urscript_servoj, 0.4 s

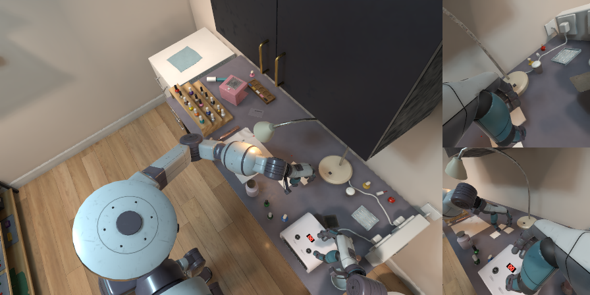R joints 49 48 -2 116 88 -84 17, 604 -257 201, -30 50 -81, 89 46 -4, 46, tips 21 25 153, 34 91 155, 9 92 155. L joints 83 32 -61 108 29 -80 53, 765 16 81, 6 -2 -100, -98 17 -6, 43, tips 21 -27 153, 33 -91 154, 9 -91 154. Torso joints 391. Base. Camera 316 -329 1339, 17 50 -85, 83 -54 -16
servoj([0.8517, 0.8429, -0.0312, 2.0300, 1.5439, -1.4698, 0.3004]) # right
rq_move(156) # right
set_thumb([0.021, 0.025, 0.153]) # right
set_index([0.034, 0.091, 0.155]) # right
set_middle([0.009, 0.092, 0.155]) # right
servoj([1.4422, 0.5520, -1.0580, 1.8869, 0.5113, -1.3947, 0.9236]) # left
rq_move(163) # left
set_thumb([0.021, -0.027, 0.153]) # left
set_index([0.033, -0.091, 0.154]) # left
set_middle([0.009, -0.091, 0.154]) # left
set_torso([0.391])
set_base([0.000, 0.000, 0.0000])

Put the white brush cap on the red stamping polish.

servoj([0.8506, 0.8428, -0.0326, 2.0297, 1.5427, -1.4700, 0.2996]) # right
set_middle([0.009, 0.091, 0.155]) # right
servoj([1.4109, 0.6675, -1.0498, 1.9833, 0.5989, -1.3696, 0.8665]) # left
rq_move(162) # left
set_thumb([0.021, -0.026, 0.153]) # left
set_index([0.034, -0.090, 0.154]) # left
set_middle([0.009, -0.090, 0.154]) # left
set_torso([0.392])
